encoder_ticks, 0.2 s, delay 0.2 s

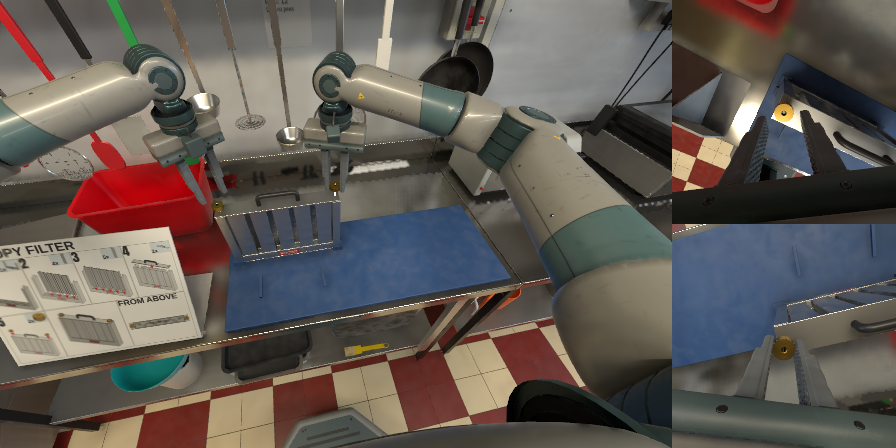R joints 82 26 -76 91 -97 101 -94, 650 -119 257, 0 0 -100, 38 92 0, 27. L joints 89 33 -82 93 89 -97 94, 650 177 285, 0 0 -100, 57 -82 0, 42. Torso joints 873. Base. Head -12 49. Camera 134 -15 710, 64 -13 -75, -20 -98 0
2983,2348,1189,3089,941,3195,976,27,3061,2428,1118,3108,3062,940,3121,42,873,0,0,2048,1917,2603

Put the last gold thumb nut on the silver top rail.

2977,2348,1185,3089,935,3189,976,0,3060,2428,1118,3108,3062,940,3121,42,873,0,0,2048,1918,2603
